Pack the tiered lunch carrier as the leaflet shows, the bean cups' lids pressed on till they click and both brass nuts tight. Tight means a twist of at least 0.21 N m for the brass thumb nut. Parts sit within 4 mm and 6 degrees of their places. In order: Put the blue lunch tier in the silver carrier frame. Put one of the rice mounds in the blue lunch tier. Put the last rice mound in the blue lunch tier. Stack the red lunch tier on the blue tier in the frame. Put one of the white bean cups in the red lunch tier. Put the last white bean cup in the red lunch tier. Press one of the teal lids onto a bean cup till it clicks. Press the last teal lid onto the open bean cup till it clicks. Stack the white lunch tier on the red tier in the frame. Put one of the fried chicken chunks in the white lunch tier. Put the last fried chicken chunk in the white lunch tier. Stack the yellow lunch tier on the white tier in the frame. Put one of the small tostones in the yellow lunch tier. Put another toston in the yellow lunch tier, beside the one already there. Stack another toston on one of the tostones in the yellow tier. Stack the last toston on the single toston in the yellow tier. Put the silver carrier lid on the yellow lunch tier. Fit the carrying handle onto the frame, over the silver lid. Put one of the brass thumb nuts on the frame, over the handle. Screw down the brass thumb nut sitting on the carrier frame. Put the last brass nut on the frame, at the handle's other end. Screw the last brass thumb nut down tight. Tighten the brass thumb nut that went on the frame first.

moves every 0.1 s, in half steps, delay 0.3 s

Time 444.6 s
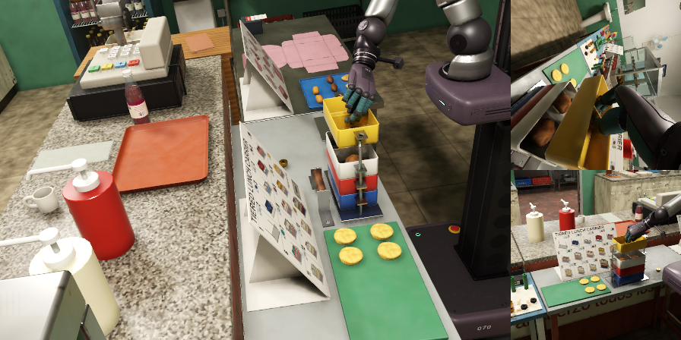C534 R545652525447584484516491402000t514540624i524551624m508552625r490543556l478542551e609550607

hold
hold
R503500500499502499500
R503502500497504500500e487516525
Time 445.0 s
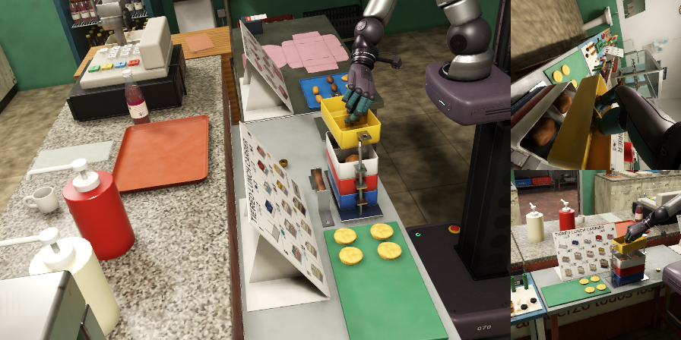C534 R545653525448584483518491402000t514540624i524552625m508553626r490543556l478542551e608550607

R503504500496508498500e482526540
R501504501496510498500
R501504501495510497500
R503504500495510497500t503531484i498487494
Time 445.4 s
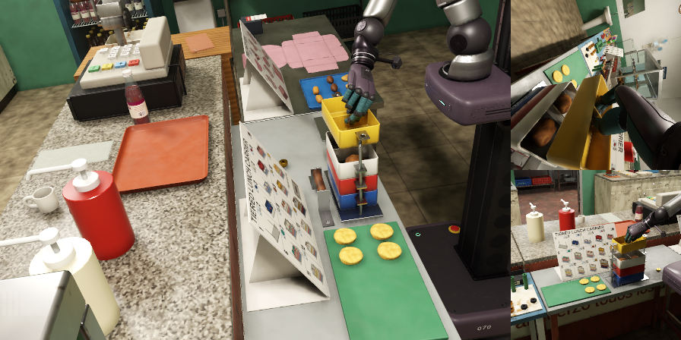C534 R545653525448584483517491402000t514540624i522552625m508553626r490543556l478542551e608550608

R504504502495510497500
R504504502495510497500
R504510502496508498500t504531484m497481488
R503516500497506500500
